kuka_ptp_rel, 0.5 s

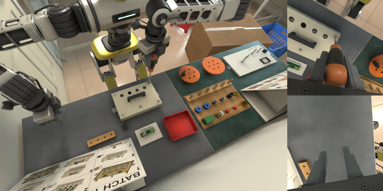R joints 100 97 -98 127 -89 93 -55, 291 -391 912, 0 0 -100, -100 9 0, 30. L joints 105 21 -82 122 108 -94 -67, 282 27 1002, 1 1 -100, -17 98 0, 29. Torso joints 358. Base. Camera 606 -212 1451, -40 26 -88, 48 88 5

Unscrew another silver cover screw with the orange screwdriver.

R: PTP_REL {A1 -0.08, A2 0.03, A3 -0.09, A4 -0.01, A5 -0.09, A6 -0.14, A7 -0.05}
L: PTP_REL {A1 6.02, A2 0.17, A3 -5.59, A4 -0.15, A5 3.18, A6 5.26, A7 62.16}
L: GRIP(1.3)
